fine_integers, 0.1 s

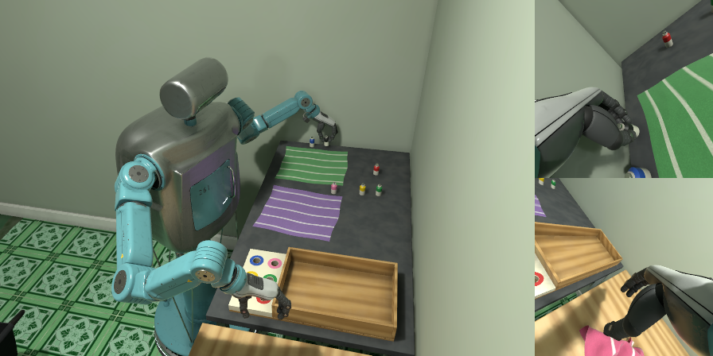R 576 -323 210, 0 0 -100, 79 61 0, 65, tips 15 7 125, 21 87 125, 4 87 125. L 202 706 49, 1 0 -100, -77 -64 0, 15, tips 15 -33 124, 21 -61 125, 4 -64 125. Base. Camera 982 -846 1072, -48 66 -58, 83 56 -4
57576,-32282,21033,13810,28182,4,6474,1521,710,12454,2111,8668,12544,416,8700,12532,20170,70573,4867,-28437,13299,-107,1460,1548,-3272,12380,2110,-6089,12464,390,-6375,12478,0,0,0

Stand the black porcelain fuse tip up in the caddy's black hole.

57597,-32287,21007,13811,28186,5,6510,1489,689,12453,2105,8739,12530,414,8753,12533,20679,69343,9067,-28065,14185,3,0,1553,-3893,12245,2076,-5647,12326,420,-6155,12392,2,0,0
